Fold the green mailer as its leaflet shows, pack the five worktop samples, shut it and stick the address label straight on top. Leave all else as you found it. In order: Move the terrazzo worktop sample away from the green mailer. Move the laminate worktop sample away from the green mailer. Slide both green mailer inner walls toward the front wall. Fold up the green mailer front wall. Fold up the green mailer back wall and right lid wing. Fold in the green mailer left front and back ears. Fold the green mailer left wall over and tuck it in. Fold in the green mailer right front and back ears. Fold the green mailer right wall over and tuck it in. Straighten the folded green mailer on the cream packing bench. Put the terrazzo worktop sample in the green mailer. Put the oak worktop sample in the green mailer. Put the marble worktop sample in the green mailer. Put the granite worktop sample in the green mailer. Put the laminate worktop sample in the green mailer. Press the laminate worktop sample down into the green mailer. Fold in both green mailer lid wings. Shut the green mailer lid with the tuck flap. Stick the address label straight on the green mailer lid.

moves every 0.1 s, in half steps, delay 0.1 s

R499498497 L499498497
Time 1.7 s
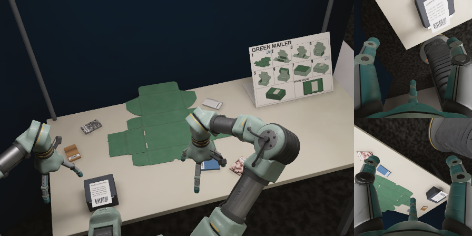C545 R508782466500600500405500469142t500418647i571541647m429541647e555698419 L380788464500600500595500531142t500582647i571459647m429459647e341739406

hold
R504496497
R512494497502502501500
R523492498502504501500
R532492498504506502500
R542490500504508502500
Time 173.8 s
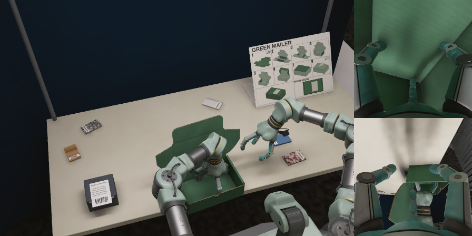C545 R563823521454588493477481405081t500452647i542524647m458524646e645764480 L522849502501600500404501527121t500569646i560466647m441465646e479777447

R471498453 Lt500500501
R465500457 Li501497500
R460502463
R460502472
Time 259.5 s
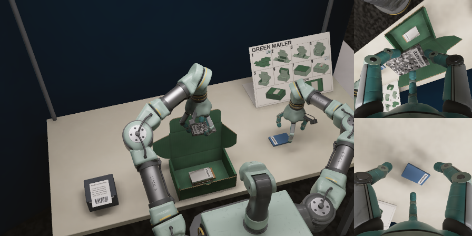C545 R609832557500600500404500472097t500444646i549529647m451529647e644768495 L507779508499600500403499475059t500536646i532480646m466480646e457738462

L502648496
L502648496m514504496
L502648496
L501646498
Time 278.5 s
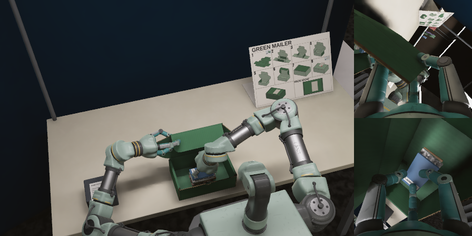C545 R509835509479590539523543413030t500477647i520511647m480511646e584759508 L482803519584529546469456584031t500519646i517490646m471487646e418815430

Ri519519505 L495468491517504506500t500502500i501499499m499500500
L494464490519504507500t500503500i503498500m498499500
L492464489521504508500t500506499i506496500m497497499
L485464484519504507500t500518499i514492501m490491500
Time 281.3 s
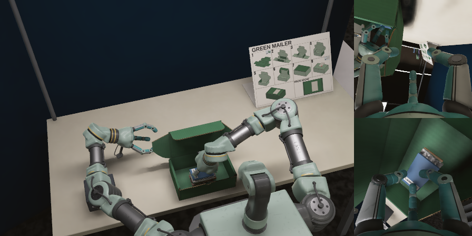C545 R509835509479590539523543413030t500477647i520512647m480511646e584759508 L462813531587542524452562562068t500542647i537480647m463479647e424797448

L549494435i500499500
L550494433504500500500
L559494446508502502500i501497500
L565496460510506502500
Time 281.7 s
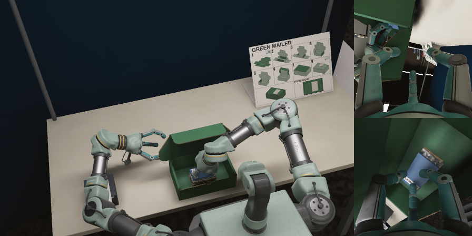C545 R509834509479590539523543413031t500477647i521512647m480511646e584759508 L470813521587543525452561563066t500542647i534482646m463479647e419805438

Ri517519504 L568496477510506502500i503494501
L562498490508506502500i504493501
L546498497i503493501
L527498499i502494501m501498500
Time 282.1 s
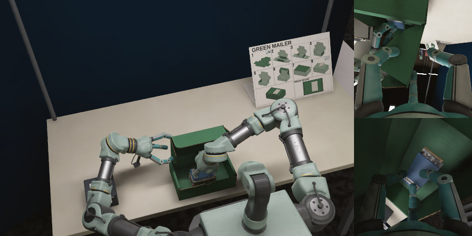C545 R509834509479590539523543413031t500477647i521512647m480511646e584759508 L479813518587542525453557568069t500542647i537479646m463481647e419809437

L515498501
L504498502m501497500
Ri516518504 L480494500i499499500
L453488500498498499500m501496500
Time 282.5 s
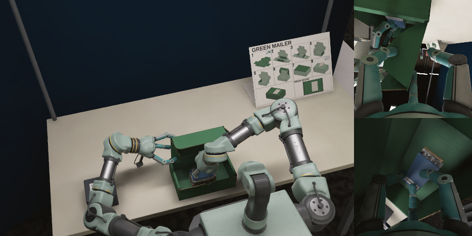C545 R509834509479590539523543413031t500477647i521512647m480511646e584759508 L480812518587542524454557568071t500542647i539476647m462480647e420809437

L429482500i498501500
L419480499496498498500m503497500
L425482500496498498500i498502500
L440486500i499502500m501500500
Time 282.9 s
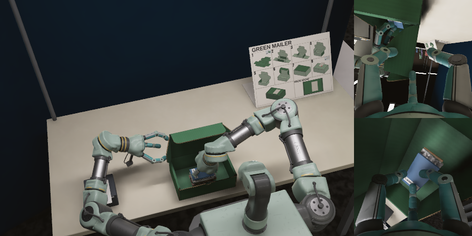C545 R509835509479590539523543413031t500477647i521512647m480511646e584759508 L467810518587542525453559566070t500542647i537476647m464477647e417804436

L467490500m500502500
Li500502500m499502500
L498496499
hold
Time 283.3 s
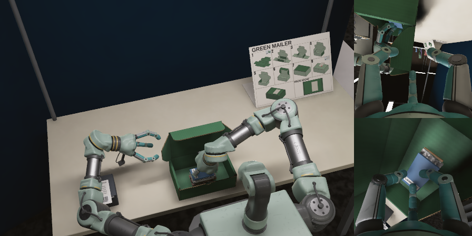C545 R509835509479590539523543413031t500477647i521512646m480511646e584759508 L462809518587542525453559566069t500542647i537479647m463478647e416802435

hold
hold
Ri515518505
hold
L502500501
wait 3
R507496499 L500476513
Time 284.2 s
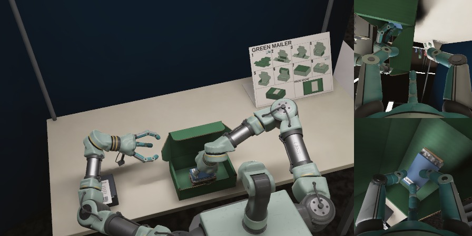C545 R509835509479590539523543413031t500477647i521512647m480511646e584759508 L462809518587542525453559566069t500542647i537479647m463479647e416802436

R508476497 L503460526
R516458490e516466494 L519456531
R524446478i511511502 L535468525
R536436466i500499500 L532482513
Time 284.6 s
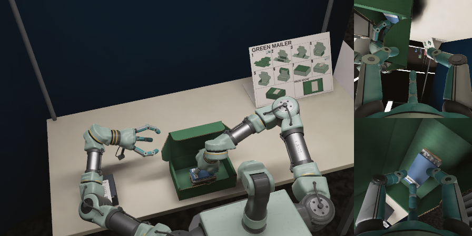C545 R511829508479590538523542412044t500477647i534528651m480511646e587754507 L464803523587542525453559566069t500542647i537479647m463479647e418798441

R544438459i489487497
R537454469i487485496 L507496499
Ri489488496
hold
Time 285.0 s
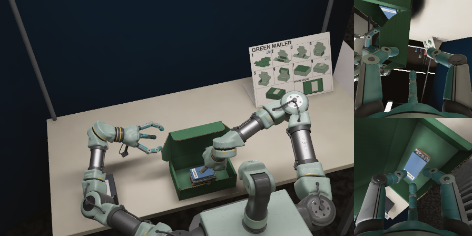C545 R517821502479590539523543413033t500477647i523514648m480511646e591748505 L466802524587542525453559566069t500542647i537479647m463479647e419798441

hold
hold
hold
hold
hold
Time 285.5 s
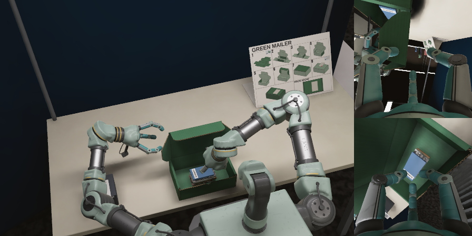C545 R517821502479590538523543412031t500477647i520512647m480511646e591747505 L466803524587542525453559566069t500542647i537479647m463479647e419798441

R504498500 L504496497
hold
hold
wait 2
R545484495t500492500i507503500m493504501
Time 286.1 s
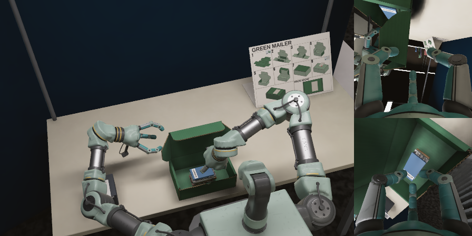C545 R517821503479590538523543412031t500477647i520512647m480511646e592747505 L466802524587542525453559566069t500542647i537479647m463479647e419798441

R587468495498502504500t500483500i514508500m486508501
R617460505489506515500t500482500i516509500m485509500
R619462519477510529500 L506496496
R605472536464516543500e711572461
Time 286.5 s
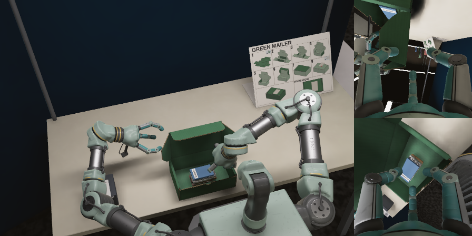C545 R530816503476590536519541411061t500461647i533519647m467519647e615748503 L466802524587542525453559566069t500542647i537479647m463479647e419798441

R586480547455518549500
R574484553448520553500
R571484556447520552500
R571484556445520551500
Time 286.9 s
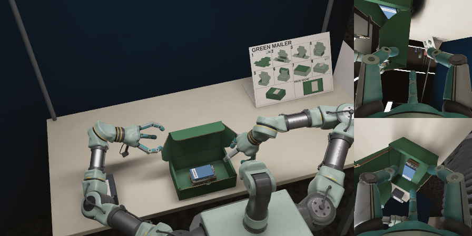C545 R545813510453587515501518402068t500458647i537521647m464521647e645764493 L466803524587542525453559566069t500542647i537479647m463479647e419798441

R571486556441518550500
R571486556439518549500
R568486557438516546500
R565484559437514545500
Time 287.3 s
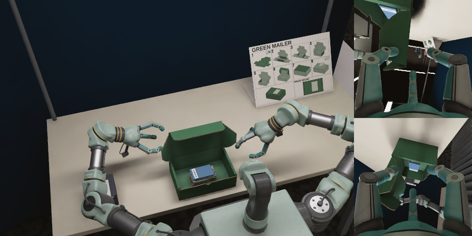C545 R557811519430571494489481402069t500458647i537521647m464521647e658775484 L466802524587542525453559566069t500542647i537479647m463479647e419798441

R556482564438510542500
R526478581448506535500
R491472598461504526500
R455470605477502516500
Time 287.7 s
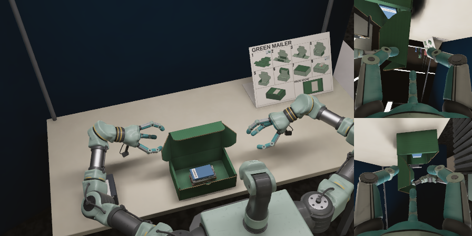C545 R564807531415548478492447415069t500458647i537521647m464521647e653781488 L467802524587542525453559566069t500542647i537479647m463479647e419798441

R430470597
R414476561
R407484523e427490541
R412492494
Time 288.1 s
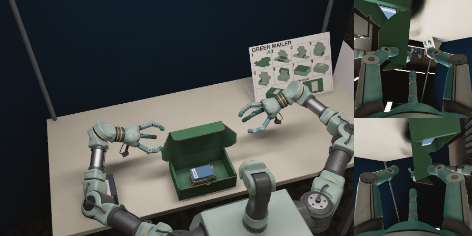C545 R551803547413542475495441420069t500458647i537521647m464521647e637780499 L466803524587542525453559566069t500542647i537479647m463479647e419798441

R424494479 L505496494
R439496465502500501500 L521494483502500501500
R455496450504498502500 L541496475504502502500
R464494441506498501500 L555494468505504503500
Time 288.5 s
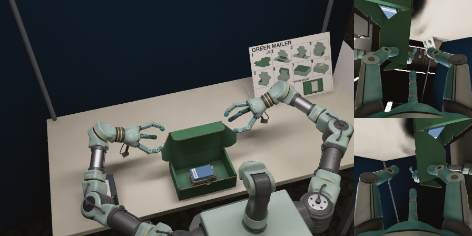C545 R540803543413542475495441419069t500458647i537521647m464521647e634780501 L468802523587542525453559566069t500542647i537479647m463479647e418799440

R468492441510496502500 L561494469509504504500
R471494444517494501500 L557494469514508507500
R476498449524490500500 L549498468521510512500i499498500
R485502448531484499500 L539502465525516516500i499498499
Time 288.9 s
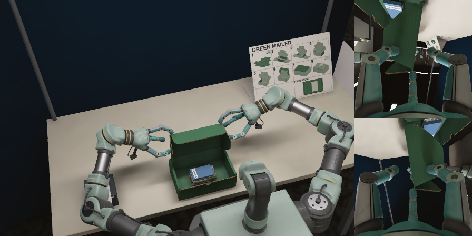C545 R535802534413543475498447415068t500458647i537520647m463521647e637780499 L478802518587543525453553571069t500542647i538481647m463479647e417802438

R494506448537482497500 L530508461530518521500i499497499
R499512451539480496500i499502500 L526510459531520524500
R503516453542478496500 L524514458533522524500i498497500
R502518454540476495500 L522518462533524524500
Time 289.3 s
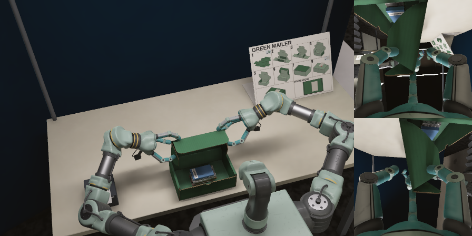C545 R533804526416550476507466406070t500458647i537521647m462521646e640779498 L482804511583550524456534583070t500542647i537479646m462478647e416802435

R500520458539476496500 L522520464533524524500m502501500
R499522460539476496500m503500501 L521522466531524524500
R498524462539474496500m504500501 L520524467531524524500m503502500
R500526462539474496500m504499500 L519524469531526524500i498501501
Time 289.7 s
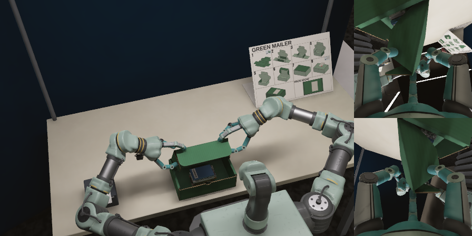C545 R534807519421557477520489403071t500458647i537522647m461523647e642778497 L486807505579557522466511593071t500542647i537477646m462478646e414802432

R499528464538474498500m505498500 L518526471531526524500m504502500
R500528467538472498500 L520528472532528522500i497502500
R501530470538472500500i497500499m504498500 L517528473531528519500i497503500
R500530471535472501500i497499499 L516528475530528516500m503502500
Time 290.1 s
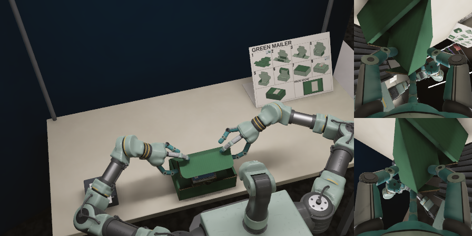C545 R534812512425563478538513408070t500458647i538523647m463522647e643778496 L489813499575563521484486598070t500542647i538477647m463479646e413802431

R501528474532474502500m503498500 L513526477528526516500i496503499
R500518480521482501500 L510518485520518509500i496503499
Ri497498500 L504506491511508505500i496503499
Ri497498500 L502500496i496503499m501500500
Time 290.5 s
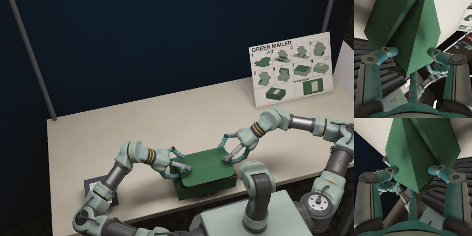C545 R534816509427565479548526416069t500458647i537522646m464520647e643779496 L490816497573565520497474596068t500542647i537478647m464480646e412803429

Rm502500500
hold
Rm502501499
R505490504496506498500 L493488501496496498500m500499501
R516474514485514495500 L480472504486486496500i496503500
